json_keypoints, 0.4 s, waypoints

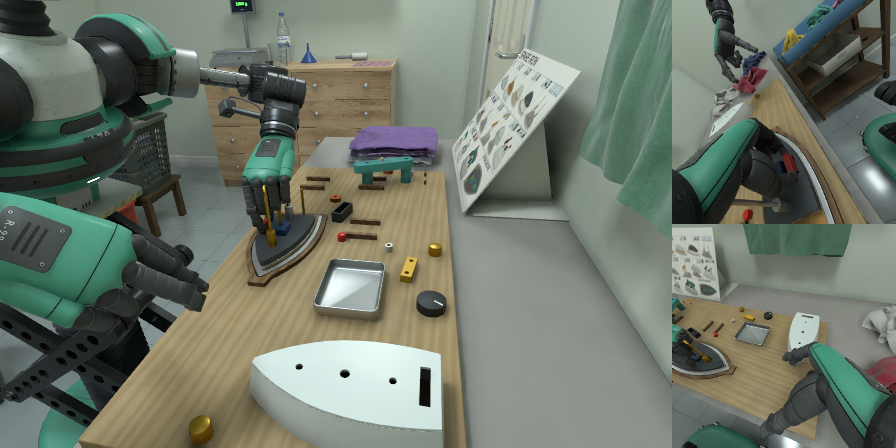R 418 -288 153, -17 57 -80, 98 2 -20, 96, tips 15 -9 124, 24 102 126, 7 103 125, -10 40 66, -21 39 60. L 417 0 63, -1 -6 -100, -1 100 -6, 14, tips 16 -26 124, 15 -65 125, 7 -45 63, -10 -43 56, -22 -42 51. Base. Camera 669 -533 364, -21 85 -48, 98 21 -4
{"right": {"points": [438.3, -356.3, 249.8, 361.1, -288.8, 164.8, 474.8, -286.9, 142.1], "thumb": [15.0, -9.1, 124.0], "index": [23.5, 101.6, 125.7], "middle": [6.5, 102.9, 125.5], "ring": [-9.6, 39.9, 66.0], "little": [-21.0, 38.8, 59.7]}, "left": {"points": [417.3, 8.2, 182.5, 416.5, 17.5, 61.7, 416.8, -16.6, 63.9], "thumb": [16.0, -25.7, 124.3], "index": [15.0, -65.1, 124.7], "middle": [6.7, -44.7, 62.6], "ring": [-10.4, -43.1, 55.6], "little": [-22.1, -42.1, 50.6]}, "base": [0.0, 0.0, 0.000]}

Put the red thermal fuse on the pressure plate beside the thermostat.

{"right": {"points": [438.8, -356.5, 249.9, 361.5, -288.8, 164.9, 475.3, -287.0, 142.2], "thumb": [15.0, -9.2, 124.2], "index": [23.6, 103.5, 125.7], "middle": [6.5, 103.1, 125.5], "ring": [-9.7, 39.9, 65.5], "little": [-20.8, 38.8, 59.7]}, "left": {"points": [418.4, 5.1, 186.4, 417.0, 10.5, 66.1, 416.6, -9.9, 66.9], "thumb": [16.9, -43.1, 119.9], "index": [17.8, -49.4, 120.2], "ring": [-10.6, -43.4, 55.5], "little": [-21.7, -42.1, 50.5]}, "base": [0.0, 0.1, 0.000]}
